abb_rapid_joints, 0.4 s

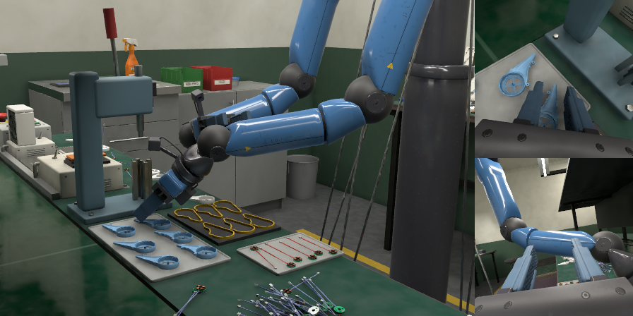R joints -1 7 65 105 -109 77, 397 -9 217, -25 91 34, 97 26 0, 52. L joints -12 10 71 21 -39 151, 612 48 35, 61 -36 -70, -51 -86 0, 33. Torso joints 718. Base. Camera 740 1178 426, -28 -93 -24, -96 28 1
T_ROB_R: MoveAbsJ [-0.7,7.1,64.6,105.3,-109.3,76.6], vmax, fine, tool0;
T_ROB_R: g_MoveTo 52.4;
T_ROB_L: MoveAbsJ [-12.4,9.6,71.0,20.7,-38.7,150.7], vmax, fine, tool0;
T_ROB_L: g_MoveTo 33.1;
Set_torso [718.2];
Set_base [0.0,0.0,0.0];

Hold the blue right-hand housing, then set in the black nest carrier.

T_ROB_R: MoveAbsJ [-0.7,7.1,64.4,105.3,-109.4,76.5], vmax, fine, tool0;
T_ROB_L: MoveAbsJ [-12.6,10.6,68.3,21.4,-37.1,149.8], vmax, fine, tool0;
Set_base [0.1,0.1,0.0];
